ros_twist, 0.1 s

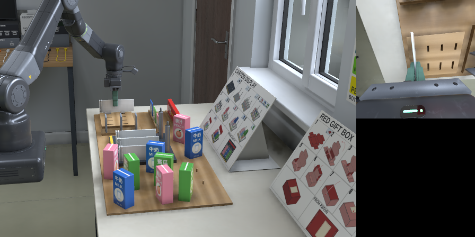R 453 450 869, 0 0 -100, -1 -100 0, 3. Base. Camera 285 -1617 1575, 20 92 -35, 98 -20 2

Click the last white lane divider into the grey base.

twist: {linear: {x: 0.009, y: -0.076, z: 0.167}, angular: {x: 0.00, y: 0.00, z: 0.00}}
gripper: {position: 0.000}
cmd_vel: {linear: {x: 0.000, y: 0.000}, angular: {z: 0.00}}
